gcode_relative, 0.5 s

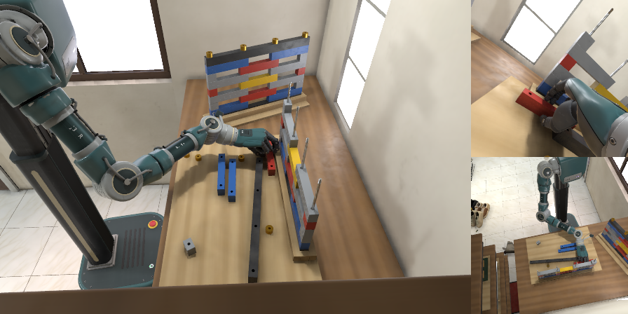R 637 -72 40, 52 -8 -85, 84 -13 53, 31, tips 15 24 125, 24 69 125, 6 69 125, -9 40 66, -21 39 60. Base. Camera 417 -797 743, 11 71 -70, 99 -17 -2

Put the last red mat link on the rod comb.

G91 G1 X1.8 Y0.0 Z-3.3 A0.0 B0.0 C0.0 S10.2
M100 (thumb) 0.1 8.2 -1.9
M100 (index) -0.5 -3.0 -0.9
M100 (middle) 0.0 -2.5 -1.1
M100 (ring) 0.0 1.0 -1.1
